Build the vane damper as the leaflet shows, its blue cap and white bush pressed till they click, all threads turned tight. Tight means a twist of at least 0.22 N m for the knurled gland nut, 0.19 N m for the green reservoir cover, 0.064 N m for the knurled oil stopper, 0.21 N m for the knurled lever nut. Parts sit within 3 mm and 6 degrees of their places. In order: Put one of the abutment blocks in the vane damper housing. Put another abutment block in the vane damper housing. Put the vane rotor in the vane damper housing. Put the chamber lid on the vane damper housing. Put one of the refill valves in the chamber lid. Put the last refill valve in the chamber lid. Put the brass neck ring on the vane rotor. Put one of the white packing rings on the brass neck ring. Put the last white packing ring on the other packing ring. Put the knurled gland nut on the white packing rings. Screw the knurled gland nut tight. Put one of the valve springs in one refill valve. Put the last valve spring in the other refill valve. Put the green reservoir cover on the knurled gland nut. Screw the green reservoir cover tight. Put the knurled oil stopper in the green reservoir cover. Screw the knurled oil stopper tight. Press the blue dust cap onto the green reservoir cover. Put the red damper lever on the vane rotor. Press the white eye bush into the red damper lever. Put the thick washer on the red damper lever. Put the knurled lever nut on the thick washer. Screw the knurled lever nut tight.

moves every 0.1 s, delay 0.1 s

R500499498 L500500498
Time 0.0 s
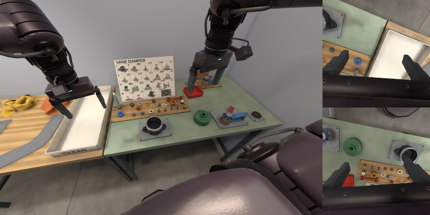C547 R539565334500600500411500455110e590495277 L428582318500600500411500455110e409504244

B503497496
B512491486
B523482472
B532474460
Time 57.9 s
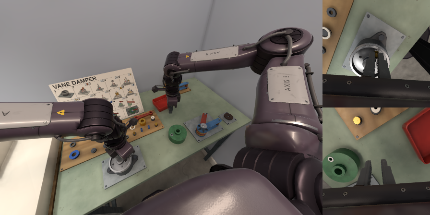C547 R512622355500600500497500600019e575529322 L462625292500600500578500438005e404522257

hold
L499500498
L499502498
L499504499
L500504499
L500503499
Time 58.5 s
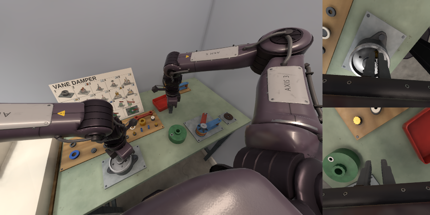C547 R512622356500600500497500600019e575529322 L461626292500600500578500438005e404523258

L500503498
L500504498
L500503498
L499501499
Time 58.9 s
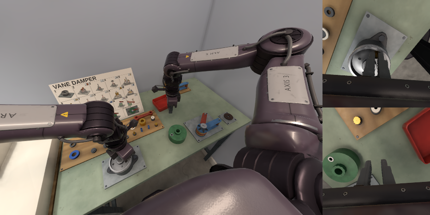C547 R512622355500600500497500600019e575529322 L461628291500600500578500438005e404524258

L499500499
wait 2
L500500499500500500510
L500500499500500500508
hold
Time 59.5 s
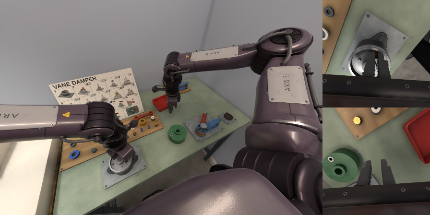C547 R512622356500600500497500600019e575529322 L461628292500600500578500438005e404524259

hold
L500498498
L500492498
L499483499
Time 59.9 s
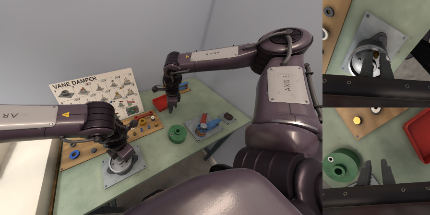C547 R512622355500600500497500600019e575529322 L461628291500600500578500438013e404524258

L499469499
L499458498
L499456498
R498499498 L495460499500500500532e501481483
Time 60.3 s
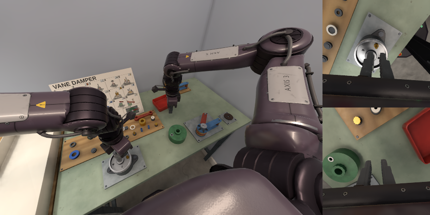C547 R513622355500600500497500600019e575529322 L461613291500600500578500438013e403518253

R492500495 L486472501500499500500
R483501491 L476484503500498500500
R470502484 L463496505500498500500
R459503479 L453505506500498500500
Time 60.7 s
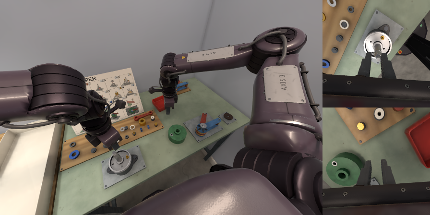C547 R507623353500600500497500600019e572529323 L453603293500600500579500439026e400512245

R453504476e462497508 L451510506500497500500
R453503476 L452513505500497500500
R454503476 L453514505500497501500
R454504476 L453514506500497501500e489508490
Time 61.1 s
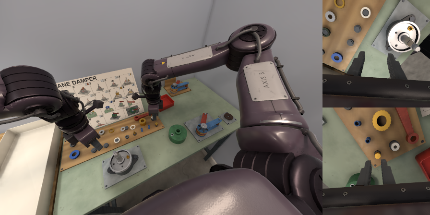C547 R488624343500600500497500600019e557528326 L432608296501600500582499443045e393516237

R454504476 L454515507500497501500e491508492
R455505477 L454515507500497500500e491510494
R461507480 L453515506501497500500e492510495
R471510484 L454514506501497501500
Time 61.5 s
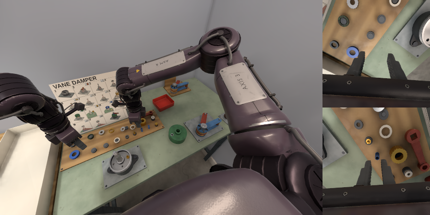C547 R467627333500600500497500600019e538529327 L411615299501600500584499446045e388520232

R484513490 L456513506
R495513496 L461512506500498501500e494514503
R500508500 L472508505e494515503
L484505502500499500500
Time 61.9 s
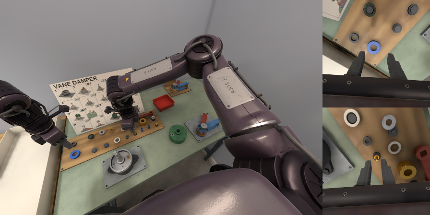C547 R461633329500600500497500600019e530533326 L392621301500600500586500449045e385525231

R502499499 L494501500
L499499499
hold
L502499500
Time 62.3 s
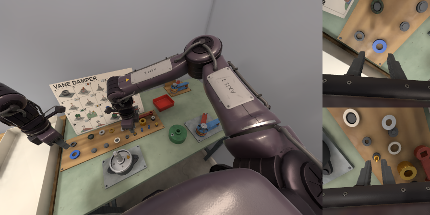C547 R461633329500600500497500600019e529534326 L389622302500600500586499450045e384528231

hold
hold
R502500500 L503499500
R503500500 L504499500
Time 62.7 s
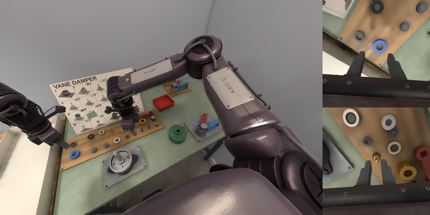C547 R461633329500600500497500600019e530534326 L389622302500600500587500450045e384528231

hold
hold
hold
R502505499
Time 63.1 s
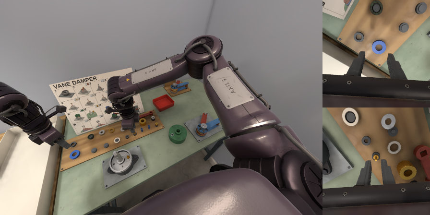C547 R461633329500600500497500600019e530534326 L390622302500600500586500450045e384528231

R502511499500499500500
R502514499
R501513499
R501507500
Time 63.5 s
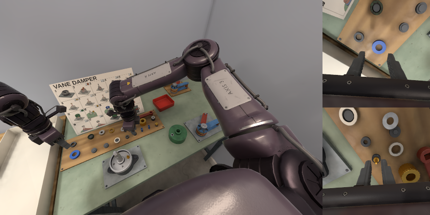C547 R461638329500600500496500600019e529536327 L390622302500600500586500450045e384528231

hold
hold
R502500499501500500481
hold
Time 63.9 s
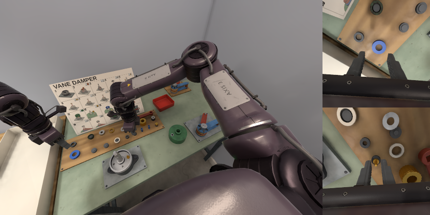C547 R461639329500600500496500600019e529537327 L390622302500600500586500450045e384528231

R501499499
hold
hold
hold
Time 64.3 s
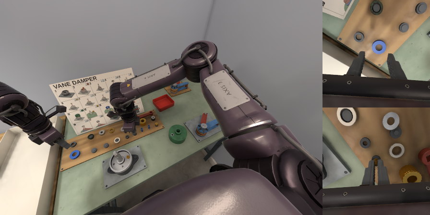C547 R461639329500600501496499600005e528537327 L390622302500600500586500450045e384528231

hold
hold
R501498500
R502492500
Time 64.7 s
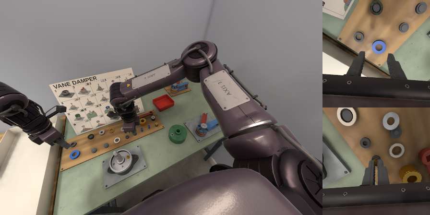C547 R461639329500600501496499600005e528537327 L390622302500600500586500450045e384528231

R501483498
R499472493
R497463485
R494461475
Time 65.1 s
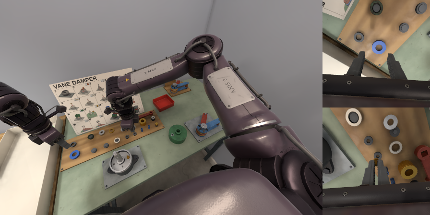C547 R461630327500600501496499600005e530533326 L390622302500600500586500450045e384528231

R491463466e493480490
R490465463e489473484
R490465462e489473483
R490466462e490475482
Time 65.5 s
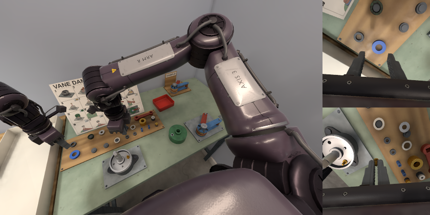C547 R456613313500600501496499600005e528523321 L390622302500600500586500450045e384528231

R490467462e489475479
R489472460e487481481
R489479459e484490485
R491493464e483498490
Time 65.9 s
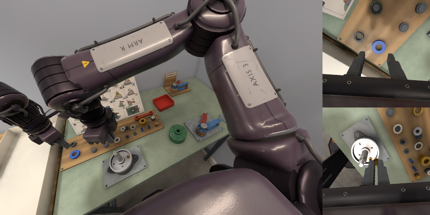C547 R451600295500600501496499600005e523512313 L390622302500600500586500450045e384528232

R493506473e484505495
R496515484e487509500
R499521493e491511503
R501523498e493512504
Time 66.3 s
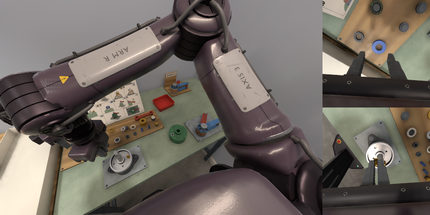C547 R448604285500600501496499600005e517513310 L390622302500600500586500450045e384528232

R502523499e494512505
R502522499
R501522499
R501522499
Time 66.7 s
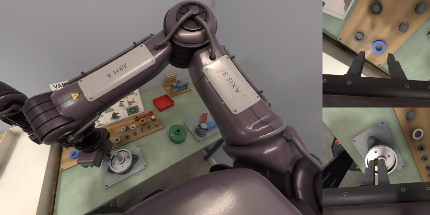C547 R448614285500600501496499600005e513518311 L390622302500600500586500450045e384527232

R501522500
R502520500
R502515499
R502508499
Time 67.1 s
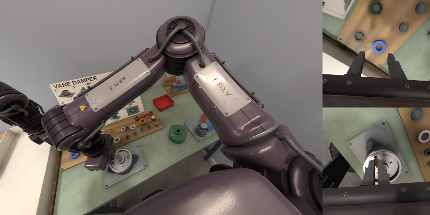C547 R448624285500600501496499600005e511523312 L390622302500600500586500450045e384528232

hold
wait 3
R501500500
R501501500
R501502499
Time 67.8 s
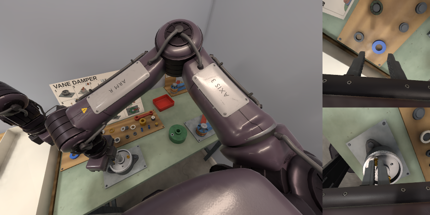C547 R448625285500600501496499600005e510524313 L390622302500600500586500450045e384528232

R502503499
R502504499
R502503499
R501503499
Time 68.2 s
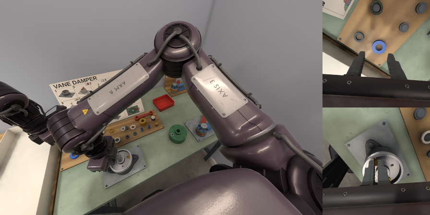C547 R448627285500600501496499600005e510525313 L390622302500600500586500450045e384528232

R501503499
R501502500
R502501500
hold
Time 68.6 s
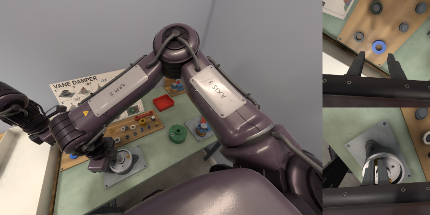C547 R448628285500600500496500600005e509526313 L390622302500600500586500450045e384528232

hold
R502501500500500500510
R502501500500500500508
hold
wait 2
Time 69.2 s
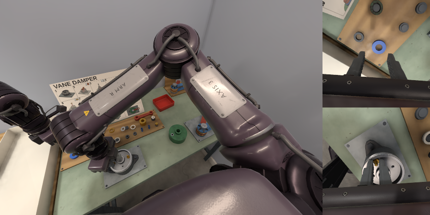C547 R448628285500600500496500600015e509526313 L390622302500600500586500450045e384528232

hold
R501495499
R501488499
R501475500
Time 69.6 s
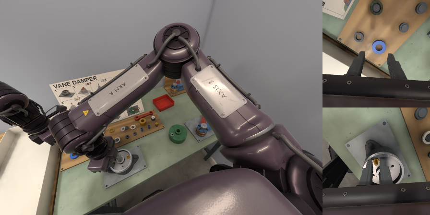C547 R448627285500600501496499600013e509526313 L390622302500600500586500450045e384528232

R502461499
R502455501
R504458503
R508468510500501500532e516483497 L505500503
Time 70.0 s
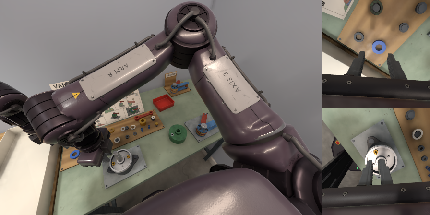C547 R448610285500600501496499600013e514518312 L390622302500600500586500450045e384528232

R514481520500503500500 L511502508
R520494532500505500500 L520505516
R526503540499506500500 L531508526
R528509543499506500500 L538510532
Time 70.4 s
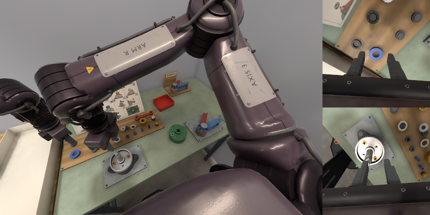C547 R455604297500600500501500600039e524513314 L396623308500600500587500450045e386528237

R529512543500507500500 L541512533500499501500
R528514542501507500500 L541512533
R527514541501506500500 L540511533501500500500
R527514541500506500500e522507508 L537512530
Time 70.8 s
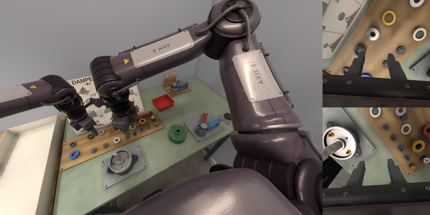C547 R466609316500600500511500599045e537517320 L413629323500600499587500450045e395531253

R527514542500506500500 L532514526
R526513542501506500500 L523516519
R526514542501507500500 L512517509
R526513541500507500500 L504512502
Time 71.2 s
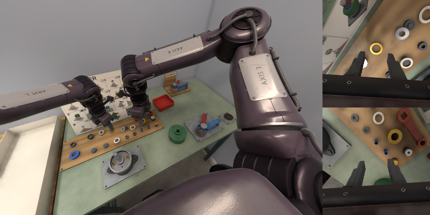C547 R478616335500600500521500598045e546520323 L425636333500600500587500450045e406537265

R525513539500506500500 L500505499
R521511532501505500500
R515507522501504500500
R508503512
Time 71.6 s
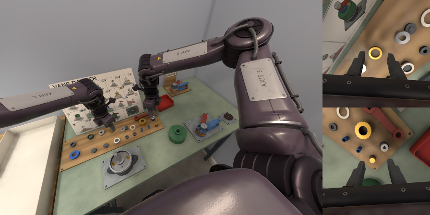C547 R488622351499600500530500596045e553525325 L425639334500600500587500450045e407540266

hold
hold
hold
R500499499
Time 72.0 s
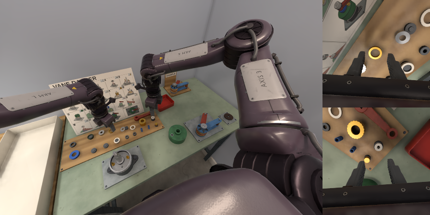C547 R489622353499600500531500595045e554526326 L425639334500600500587500450045e407540267

hold
R500499499 L498499498
hold
hold
hold
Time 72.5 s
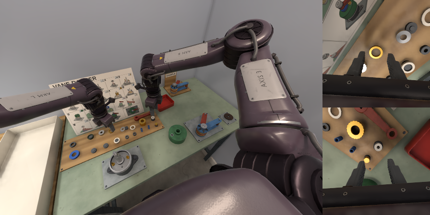C547 R489622354499600500530500595045e554526326 L425638334500600500587500450045e406539266

L499506498
L499512498
L500513498
L500512498
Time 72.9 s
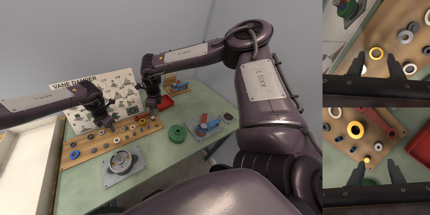C547 R489622354499600500530500595045e554526326 L424641333500600500587500450045e406541267

L500507498
hold
L500499499
L500499499500500500460
L500500499500500500460
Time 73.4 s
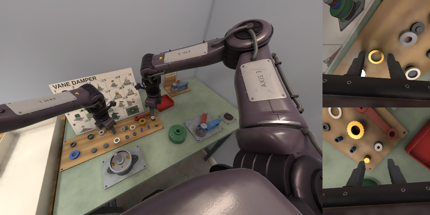C547 R489622354499600500530500595045e554526326 L424645333500600500587500450045e407543267

L500500498500500500460
hold
L500499499500500500466
hold
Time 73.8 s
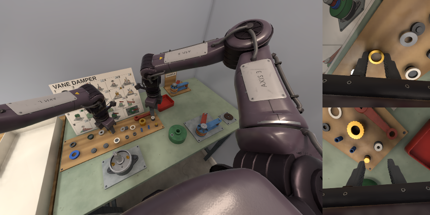C547 R489622354499600500530500595045e554526325 L424645333500600500587500450031e407543267

hold
L500499498
L500495498
L500488498
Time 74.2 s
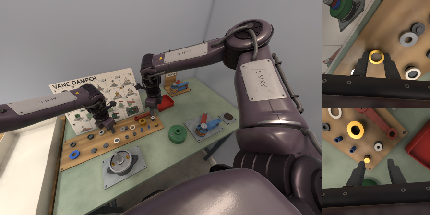C547 R489622354499600500530500595045e554526325 L424645333500600500587500450030e407543267

L502478496
L504468492500499500500
L509464483500498500500e494478489
L517465473500497500500e491477485
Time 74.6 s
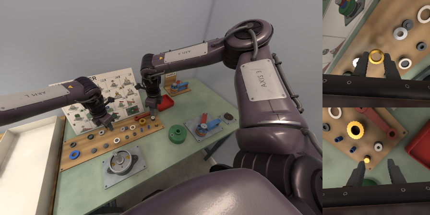C547 R489622353499600500530500595045e554526325 L426634331500600500587500451030e405538265

L521468466500496500500
L521469464500495500500
L521469465499495500500e494480483
L522470465499495499500e500475484
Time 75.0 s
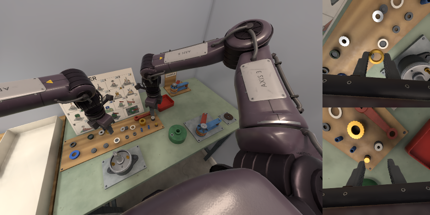C547 R489622354499600500530500595045e554526326 L435619317499600501590501457030e400528256

L523471464499495500500e501473482
L523471463499495500500e502475482
L524476462499495500500e500483485
L525484461499495500500e497490488
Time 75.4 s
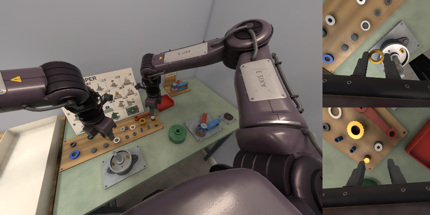C547 R489622354499600500530500595045e554526326 L445607302499600501593501464030e399517248

L522494465500496499500
L516505474500497499500
L510513483
L505515492
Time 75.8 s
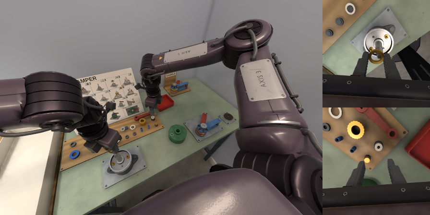C547 R489622354499600500530500595045e554526326 L454606289500600501595500469030e398515244

L502512497
hold
hold
hold
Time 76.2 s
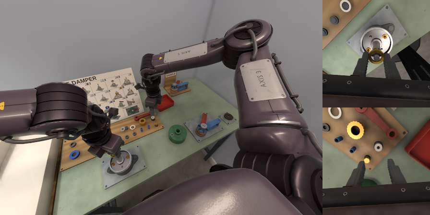C547 R489622354499600500530500595045e554526326 L455610288500600500595500469030e398517246

L501500498
L501502499
L500503499
L500504499
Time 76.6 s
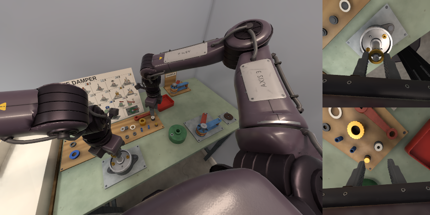C547 R489622354499600500530500595045e554526326 L455611288500600500595500469030e398517246

L500504498
L500504498
L500504499
L500505499
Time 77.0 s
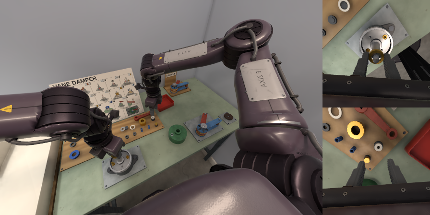C547 R489622354499600500530500595045e554526326 L455613288500600500595500469030e397518247

L500505499
L500504499
L500504499
L500504499
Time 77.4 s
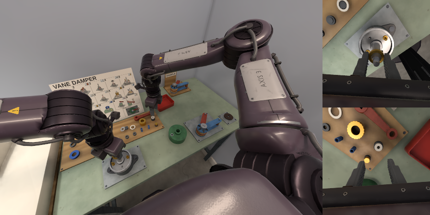C547 R489622354499600500530500595045e554526326 L455615288500600500595500469030e397519248

L500504498
L500504498
L500504499
hold
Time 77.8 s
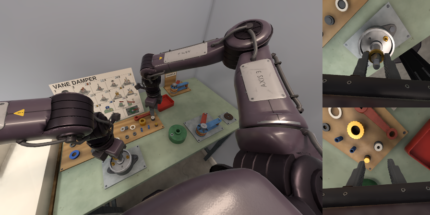C547 R489622354499600500530500595045e554526326 L455617288500600500595500469030e397520249

hold
hold
L501503498
L501509499
L500517499
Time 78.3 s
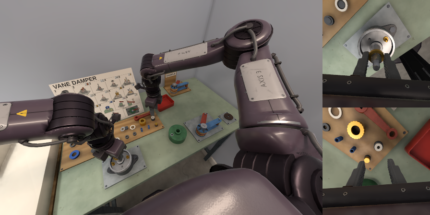C547 R489622354499600500530500595045e554526326 L455618288500600500595500469030e397521249

L500522499e503508509
L500519498e503507508
L500512498500500500510
L500505499500500500509
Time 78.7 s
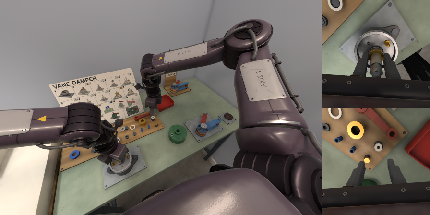C547 R489622354499600500530500595045e554526326 L455627288500600500595500469030e398524252

L500501499
hold
hold
hold
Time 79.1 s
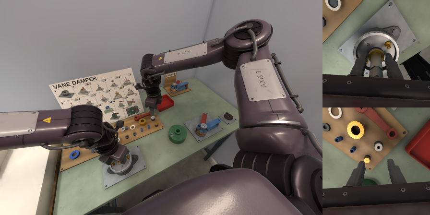C547 R489622354499600500530500595045e554526326 L455628288500600500595500469039e398525253

R499500498 L500498499
R492502496 L500492499
R483504492 L500484498
R470508487 L500470498
